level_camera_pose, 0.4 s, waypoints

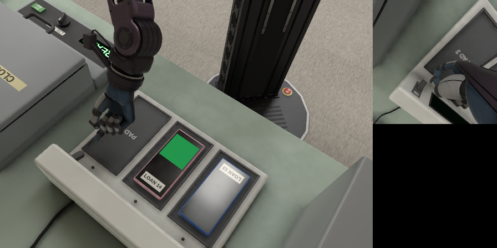R -159 532 300, -57 30 -76, 18 95 24, 0, tips 28 66 79, 24 93 102, 5 34 54, -9 31 49, -18 31 46. Camera 644, 3 85 52, 100 -4 0
R460633325443530424518595524000t500500500i500500500m500500500r500500500l500500500

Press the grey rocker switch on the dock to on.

R458635322t500500501m500499500
